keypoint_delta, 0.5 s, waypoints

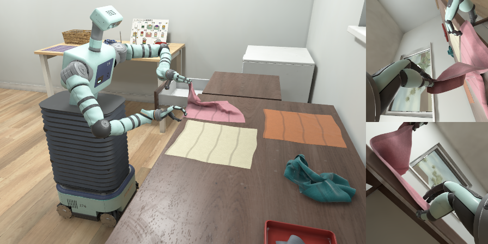R 0 645 1416, 88 43 -22, 41 -90 -10, 31, tips 13 17 104, 18 61 105, 4 61 105. L 33 511 1584, 93 27 -24, 10 45 89, 0, tips 13 -37 105, 16 -45 106, 4 -38 106. Base. Camera 1437, 0 43 90, 100 0 0

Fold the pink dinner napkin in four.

R497492501507487498494515501t500507500i500491500m500491500 L505502513496512501499508503t501482493i500512495m500505497
